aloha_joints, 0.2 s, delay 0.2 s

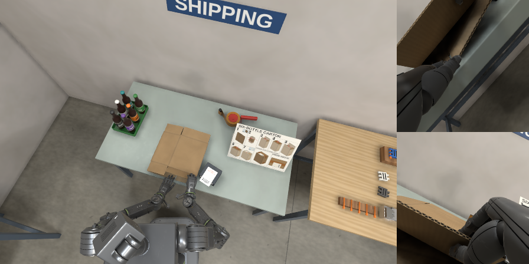R joints -4 26 -45 84 -84 -45 133, 451 -167 814, 67 11 -73, 73 -28 63, 0, tips 13 26 103, 17 36 103, 4 37 103, -11 38 102, -23 40 92. L joints 14 13 -74 69 -40 -36 80, 387 -18 714, 22 -3 -98, -88 42 -21, 25, tips 46 -87 63, 23 -121 81, 4 -129 85, -15 -122 81, -33 -101 74. Torso joints 865. Base. Camera 87 -218 2370, 40 -1 -91, -3 -100 0
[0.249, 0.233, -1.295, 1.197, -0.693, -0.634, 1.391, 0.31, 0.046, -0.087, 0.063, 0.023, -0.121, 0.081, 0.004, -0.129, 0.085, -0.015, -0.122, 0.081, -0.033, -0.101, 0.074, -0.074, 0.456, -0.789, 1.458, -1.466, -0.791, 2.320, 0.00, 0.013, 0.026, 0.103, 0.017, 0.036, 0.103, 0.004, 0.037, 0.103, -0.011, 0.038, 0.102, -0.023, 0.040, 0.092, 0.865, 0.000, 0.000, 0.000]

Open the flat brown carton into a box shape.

[0.256, 0.230, -1.301, 1.187, -0.658, -0.634, 1.369, 0.13, 0.046, -0.087, 0.063, 0.023, -0.120, 0.083, 0.005, -0.119, 0.095, -0.015, -0.122, 0.081, -0.034, -0.103, 0.071, -0.073, 0.489, -0.712, 1.753, -0.925, -0.783, 1.803, 0.00, 0.018, 0.060, 0.085, 0.014, 0.016, 0.090, 0.004, 0.032, 0.100, -0.009, 0.033, 0.099, -0.023, 0.040, 0.092, 0.864, 0.000, 0.000, 0.000]
